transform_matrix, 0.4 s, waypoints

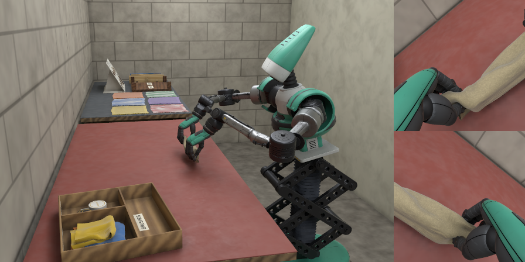R 558 -98 56, -1 10 -99, 99 10 0, 1, tips 13 42 122, 22 58 125, 5 58 125, -13 52 122, -28 54 109. L 551 95 55, -1 -10 -100, -99 10 0, 0, tips 15 -47 122, 21 -58 126, 4 -53 124, -12 -51 122, -27 -53 109. Base. Camera 815 1693 641, -16 -95 -28, -99 17 0
right matrix: -0.102 0.995 -0.006 0.558 0.989 0.102 0.104 -0.098 0.104 0.004 -0.995 0.056; gripper: 0.001; thumb: 0.013 0.042 0.122; index: 0.022 0.058 0.125; middle: 0.005 0.058 0.125; ring: -0.013 0.052 0.122; little: -0.028 0.054 0.109
left matrix: -0.103 -0.995 -0.006 0.551 -0.990 0.103 -0.100 0.095 0.100 -0.004 -0.995 0.055; gripper: 0.000; thumb: 0.015 -0.047 0.122; index: 0.021 -0.058 0.126; middle: 0.004 -0.053 0.124; ring: -0.012 -0.051 0.122; little: -0.027 -0.053 0.109
base: 0.000 0.000 0.000

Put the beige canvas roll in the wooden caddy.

right matrix: -0.103 0.995 -0.005 0.558 0.989 0.103 0.105 -0.097 0.105 0.006 -0.994 0.057; gripper: 0.000; thumb: 0.018 0.066 0.111; index: 0.020 0.042 0.119; middle: 0.005 0.049 0.121; little: -0.027 0.054 0.109
left matrix: -0.104 -0.995 -0.005 0.552 -0.989 0.104 -0.100 0.095 0.100 -0.006 -0.995 0.056; thumb: 0.019 -0.068 0.110; index: 0.020 -0.041 0.118; middle: 0.004 -0.048 0.122
base: 0.003 0.008 0.004
